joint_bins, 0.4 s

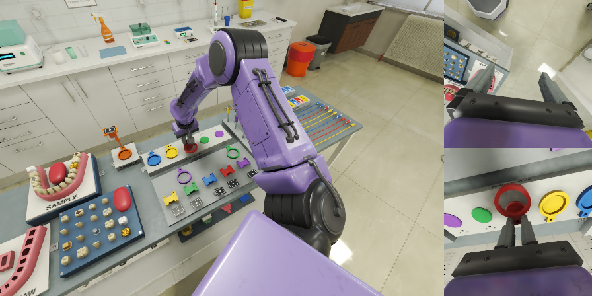R joints 130 23 -5 89 -18 -30 29, 571 -424 58, 23 -10 -97, 37 93 0, 17. L joints 161 -17 -50 107 52 -89 -29, 380 447 343, 0 0 -100, 0 100 0, 94. Torso joints 826. Base. Head -53 48. Camera 99 -63 650, 40 -53 -75, -80 -61 0

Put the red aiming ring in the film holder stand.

117 132 134 110 133 120 124 33 128 128 128 127 128 127 129 255 127 128 128 128 128 128
